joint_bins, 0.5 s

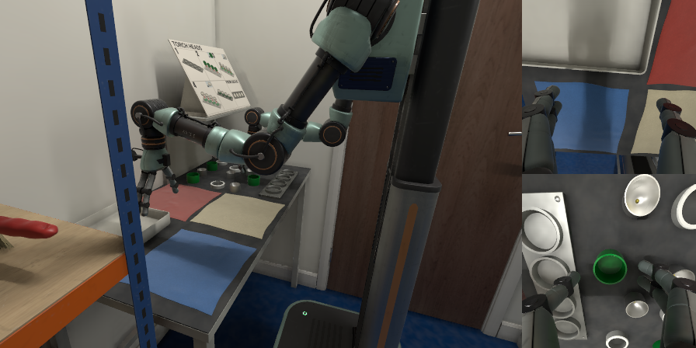R joints 4 3 97 3 -102 0, 440 -256 812, -1 0 -100, 100 0 -1, 79, tips 0 -49 146, 12 48 147, -12 48 147. L joints 25 0 82 0 -106 90, 544 238 875, 0 0 -100, 0 -100 0, 126, tips 0 75 145, 12 -74 147, -12 -74 147. Torso joints 780. Base. Camera 58 830 1216, 29 -89 -34, -95 -32 3

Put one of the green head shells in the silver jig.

127 128 114 128 143 127 161 128 128 128 128 128 128 128 128 128 128 128 128 128 128 128 255 128 128 128 128 128 128 128 128 128 128 128 128 128
